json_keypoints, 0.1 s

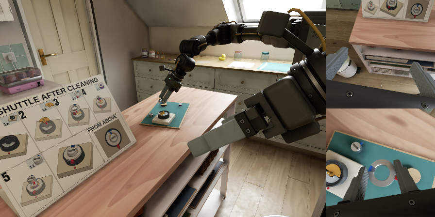R 641 -328 928, 55 12 -82, 34 -94 9, 46. L 452 358 1155, 73 -25 -64, -46 -86 -20, 110. Base. Camera 488 621 1318, 14 -90 -42, -99 -13 -5
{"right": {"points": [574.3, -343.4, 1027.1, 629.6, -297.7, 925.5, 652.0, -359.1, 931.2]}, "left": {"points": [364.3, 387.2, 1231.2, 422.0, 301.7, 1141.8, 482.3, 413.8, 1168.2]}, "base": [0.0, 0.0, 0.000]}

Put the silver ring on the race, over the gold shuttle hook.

{"right": {"points": [569.6, -322.8, 1029.1, 634.6, -291.6, 929.2, 643.7, -346.4, 933.6]}, "left": {"points": [364.4, 387.7, 1231.0, 422.1, 302.1, 1141.7, 482.4, 414.2, 1168.0]}}
